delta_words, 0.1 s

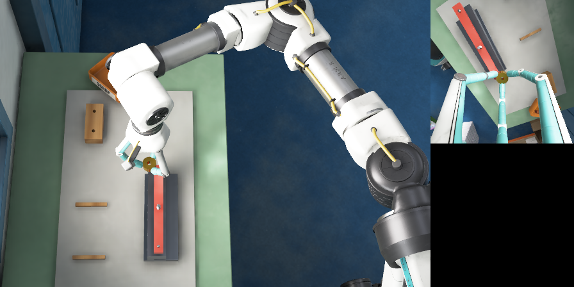R -45 1426 581, 0 100 0, -58 0 82, 24, tips 0 -18 198, 16 9 199, -16 9 198. Base. Camera 1544, 6 91 40, 100 -7 0

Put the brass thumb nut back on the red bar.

R right 8 up 3 near 28 ccw 24 tipright 1 close 15t500513496i482490493m518489493 B500500500
